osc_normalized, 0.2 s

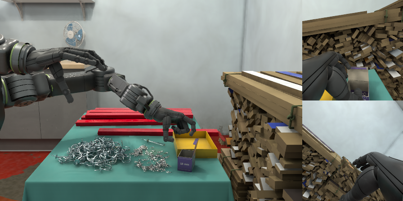R 568 151 1013, 50 47 -73, 53 50 68, 81, tips 13 -10 103, 18 89 104, 3 90 105, -11 90 102, -24 88 86. L 571 473 808, 59 -14 -80, -51 -83 -23, 31, tips 13 -9 92, 13 -70 93, 5 -36 62, -8 -34 55, -18 -33 50. Camera 1090 -184 1103, -69 70 -21, 71 70 0

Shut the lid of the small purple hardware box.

[0.000, 0.000, 0.000, 0.000, 0.000, 0.000, -1.00, 0.000, 0.000, 0.000, 0.000, 0.000, 0.000, 0.000, 0.000, 0.000, 0.000, 0.000, 0.000, 0.000, 0.000, 0.000, 0.005, 0.016, 0.008, 0.000, -0.061, -0.159, 0.04, 0.000, 0.028, 0.034, 0.001, -0.024, 0.032, 0.000, 0.000, 0.000, 0.000, 0.000, 0.000, 0.000, 0.000, 0.000]
